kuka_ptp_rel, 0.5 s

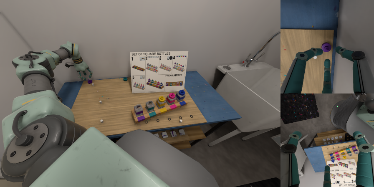R joints -6 138 49 116 -69 115 105, 270 -232 438, 0 0 -100, 0 100 0, 142, tips 0 -82 147, 71 41 147, -71 41 147. L joints 99 79 -112 51 -112 87 19, 390 766 83, 8 16 -98, 31 93 18, 37, tips 0 34 148, 19 -11 146, -20 -11 147. Torso joints 345. Base. Head 32 47. Camera 91 44 559, 57 36 -73, 54 -84 0

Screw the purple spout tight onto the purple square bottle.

R: PTP_REL {A1 0.09, A2 -0.13, A3 -0.05, A4 0.05, A5 -0.07, A6 0.08, A7 -0.07}
L: PTP_REL {A1 0.17, A2 0.13, A3 0.00, A4 0.30, A5 -0.23, A6 0.09, A7 0.16}
L: GRIP(29.1)
L: SET_thumb({thumb_x 0.0, thumb_y -9.8, thumb_z -1.2})
SET_base({forward -0.1, left -0.3, turn_left 0.02})
